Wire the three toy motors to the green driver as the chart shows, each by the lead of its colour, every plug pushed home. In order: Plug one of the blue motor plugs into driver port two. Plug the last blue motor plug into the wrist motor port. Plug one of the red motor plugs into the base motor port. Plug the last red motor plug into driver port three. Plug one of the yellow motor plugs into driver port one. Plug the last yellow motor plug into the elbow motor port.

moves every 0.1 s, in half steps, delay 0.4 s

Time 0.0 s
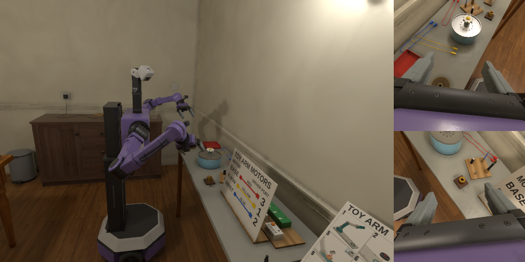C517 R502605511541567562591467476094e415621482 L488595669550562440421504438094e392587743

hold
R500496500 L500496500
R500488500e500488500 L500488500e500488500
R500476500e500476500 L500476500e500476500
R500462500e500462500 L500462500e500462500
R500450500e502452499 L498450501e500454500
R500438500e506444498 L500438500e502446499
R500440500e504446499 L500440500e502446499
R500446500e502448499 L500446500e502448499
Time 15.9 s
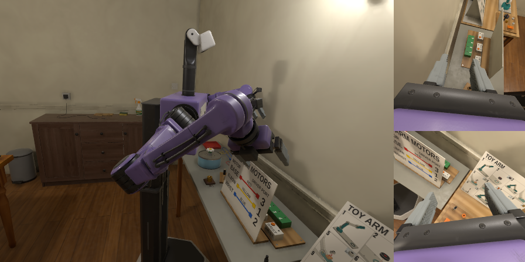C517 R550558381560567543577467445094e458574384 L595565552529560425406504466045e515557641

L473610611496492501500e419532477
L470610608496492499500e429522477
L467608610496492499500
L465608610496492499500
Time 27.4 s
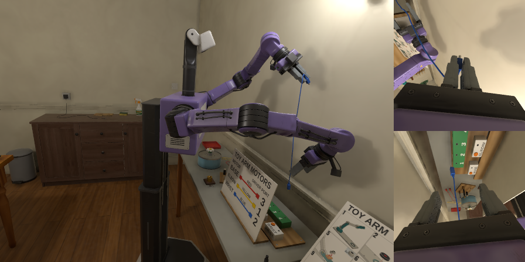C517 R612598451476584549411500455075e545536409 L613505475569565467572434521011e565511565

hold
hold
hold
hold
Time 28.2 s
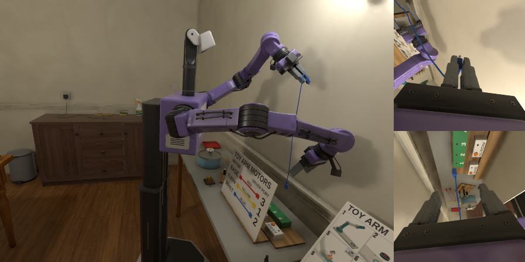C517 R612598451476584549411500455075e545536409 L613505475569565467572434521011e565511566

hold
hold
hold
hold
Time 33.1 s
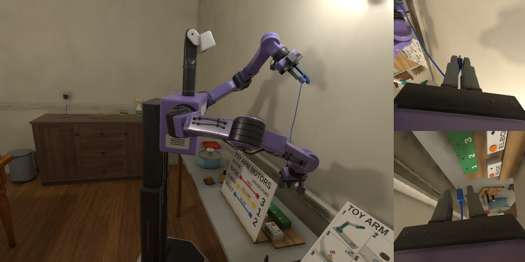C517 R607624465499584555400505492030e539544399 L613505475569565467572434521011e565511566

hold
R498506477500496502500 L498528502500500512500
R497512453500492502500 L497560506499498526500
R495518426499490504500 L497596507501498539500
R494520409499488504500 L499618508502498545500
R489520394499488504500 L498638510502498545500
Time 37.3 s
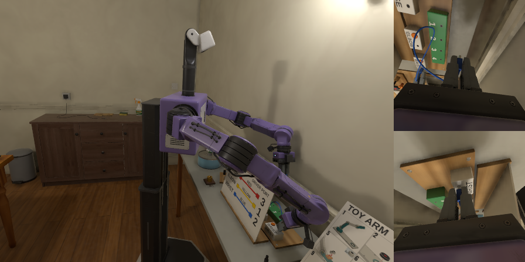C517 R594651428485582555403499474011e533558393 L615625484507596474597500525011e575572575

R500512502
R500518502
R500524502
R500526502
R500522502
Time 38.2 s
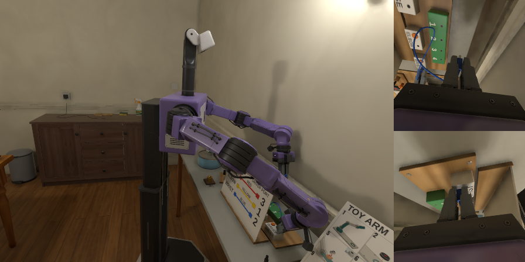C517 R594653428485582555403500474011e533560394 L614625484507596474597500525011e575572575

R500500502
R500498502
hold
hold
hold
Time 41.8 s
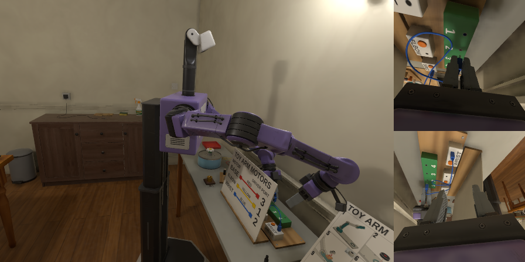C517 R596615422465584542424501435050e536541397 L602648474513585449597501525011e564593579

L500512500
L500512502
hold
hold
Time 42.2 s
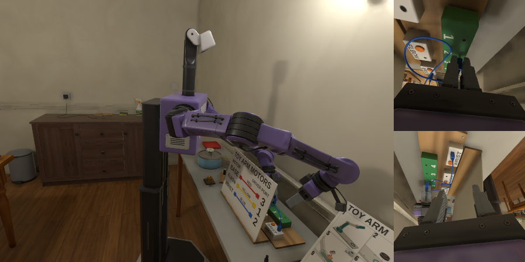C517 R596615422465584542424501435050e536541397 L603650474514585448597500525011e563594579

L502508500
hold
hold
L500514500
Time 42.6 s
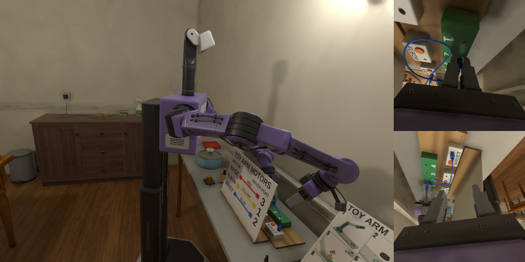C517 R596615422465584542424501435050e536541397 L602651474514584448597500525011e563595579

L500520502
L500524502
L502526502
hold
L500518500
hold
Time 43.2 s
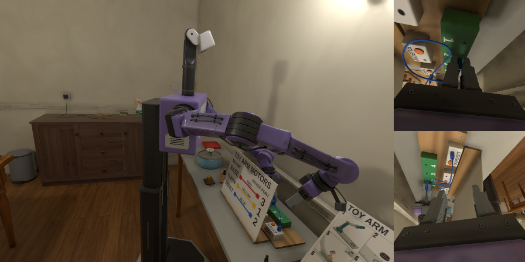C517 R596615422465584542424501435050e536541397 L602651474514584448597500525011e562595579

hold
hold
L500508502
L500500502
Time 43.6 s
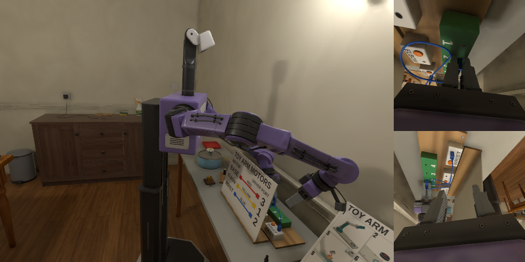C517 R596615422465584542424501435050e536541397 L602653474514584447597500525011e562596579

L500498502
hold
hold
L500498502500500500510
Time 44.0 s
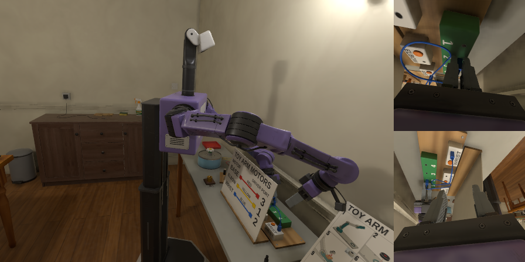C517 R596615422465584542424501435050e536541397 L602653474514584447597500525011e562596579

hold
hold
hold
hold
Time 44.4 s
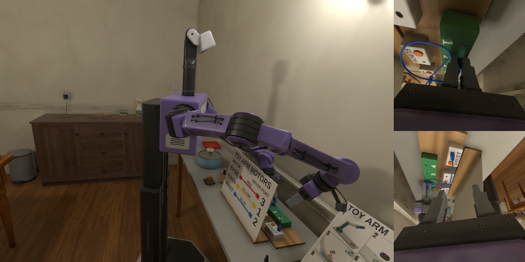C517 R596615422465584542424501435050e536541397 L602652474514584448597500525011e562595579

hold
L498484510
L494468519
L494452531501506496500
L491448537501512492500
L494450544503522484500
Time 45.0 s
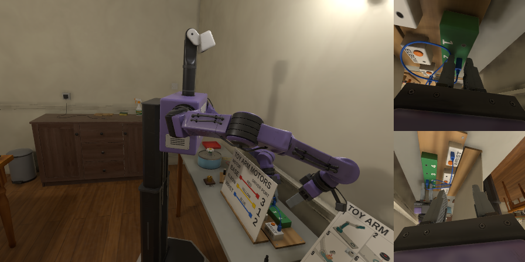C517 R596615422465584542424501435050e536541397 L602652474514584448597500525021e562595579

L495458548504534478524
L497472546506546469500
L502484545507558461500
L502494543508564455500
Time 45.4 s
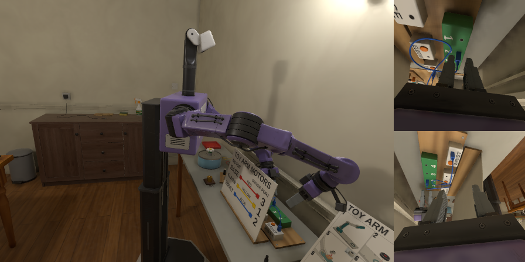C517 R596615422465584542424501435050e536541397 L601644479514584448598497521021e563592585

L504498543509566451500
L500500545509568451500
L492502551509568453500
L480500563506568454500
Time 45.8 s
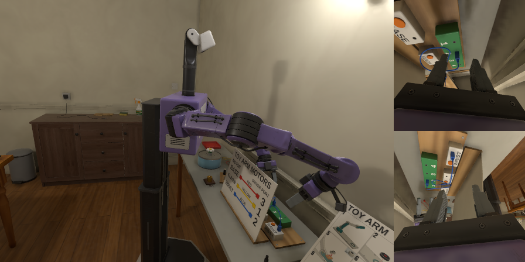C517 R596615422465584542424501435050e536541397 L601639488516583446596474488045e563586596

L467500577506568456500
L450498594503570460500
L438498606503570462500
L432496614501568462500
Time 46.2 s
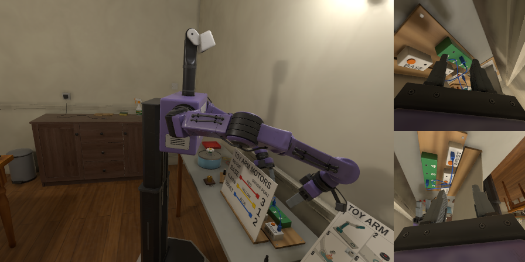C517 R596615422465584542424501435050e536541397 L601640495517581444575452455045e562582602

L438496617499566459500
L453498611501564453500
L474500605502560445500
L500504598505556438500
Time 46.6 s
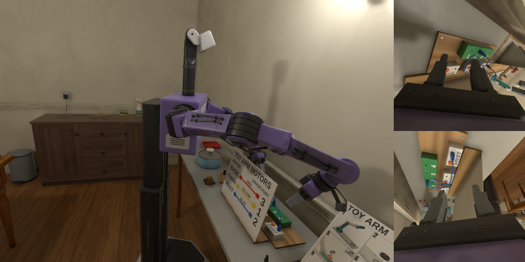C517 R596615422465584542424501435050e536541397 L593639512513578439537439430045e554575617

L520506591511552431500
L535506586514550425500
L544506583517548422500
L546508582519544422500
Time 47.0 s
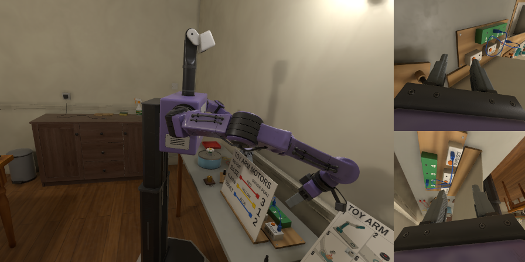C517 R596615422465584542424501435050e536541397 L586639533513574435484436424045e536564634

L545512577520540424500
L539520566520534435500
L533532555520528445500
L523544541516520460500
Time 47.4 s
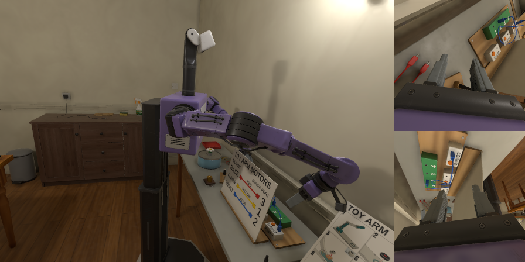C517 R596615422465584542424501435050e536541397 L593640548528571435438461432045e528560638

L515550527511514474500
L508550514505508485500
L503544505
L500530502
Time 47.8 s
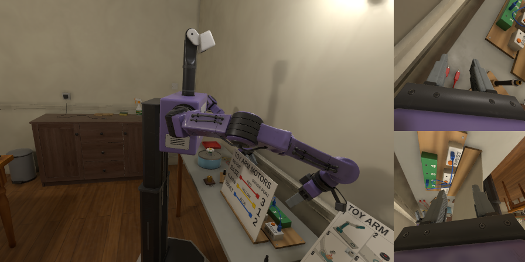C517 R596615422465584542424501435050e536541397 L598644557539566436420490441045e526559639

hold
hold
hold
hold
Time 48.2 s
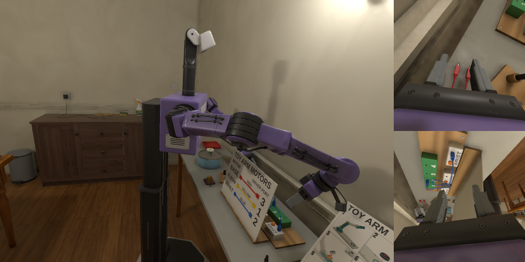C517 R596615422465584542424501435050e536541397 L600652560542564436417500445045e528563638

L498516500502500500477
L496532499
L496544497
L498544498
L498538502
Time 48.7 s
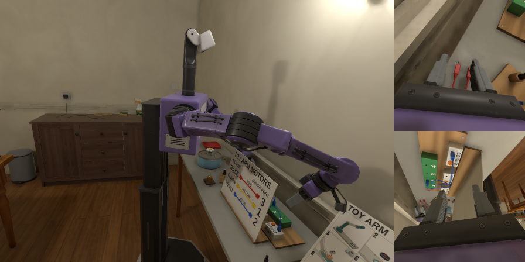C517 R596615422465584542424501435050e536541397 L600653560542564436417500445041e528564637

L498528502
L498518502
hold
L500504500
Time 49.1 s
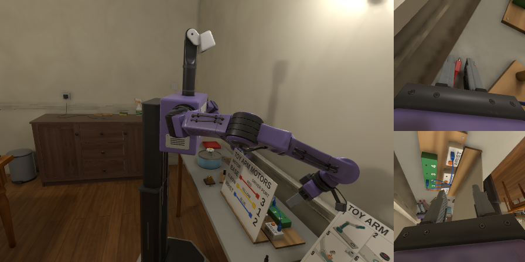C517 R596615422465584542424501435050e536541397 L599661559542565436416500445022e529569636

hold
L500500500500500500478
hold
hold
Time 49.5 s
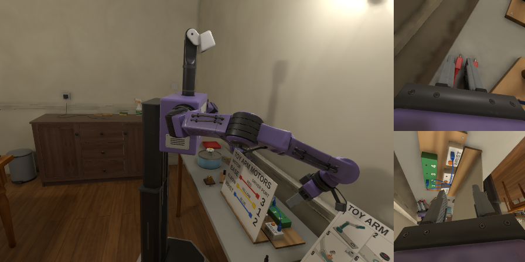C517 R596615422465584542424501435050e536541397 L599663560542565436417500445022e529571635

hold
hold
hold
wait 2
R511496508496510499525 L500482500
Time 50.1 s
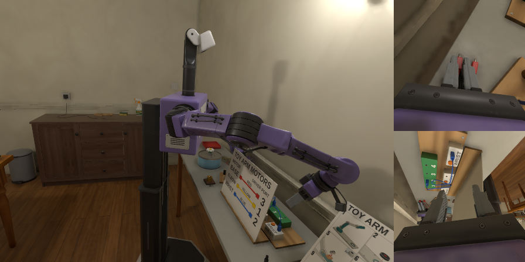C517 R596615422465584542424501435050e536541397 L599663560542565436417500445011e529571635

R523492517494522499500 L500462500
R530488534494534499500 L500434500
R529484550496542497500 L498414498498498502500
R526482568498550498500 L498390498495494505500
R522478577500556498500 L498374498494490509500
R514478580502556500500 L496360497492486513500
R508480577504552501500 L496352497491482515500
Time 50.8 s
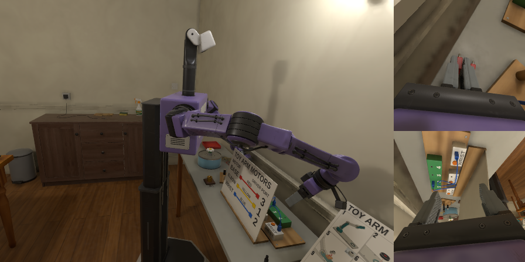C517 R599614424470585543418499443075e536540397 L599658560542565437417500445011e529567636

R502482565506544499500 L499346496488478518500
R498486553506536499500 L499342496486474520500e440458507
R498490532504522499500 L497342495483470523500e444462504
L496340497481466525500e453468499
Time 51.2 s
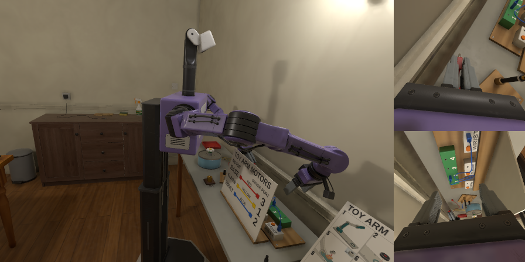C517 R603611436485586549404499472075e533539394 L599637560543565437420495441011e522556640

L496342497478462529500
L496342497476460530500
L497342495473454534500
L495342493471452535500
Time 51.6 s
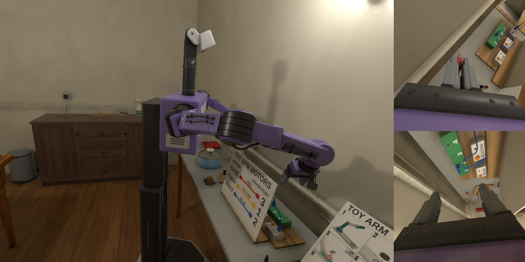C517 R604608447497584554400500495075e529538391 L598607559545565439433480429011e508547642

L498342491467448537500
L500344488465448536500
L501346484465446536500
L502348480465446534500
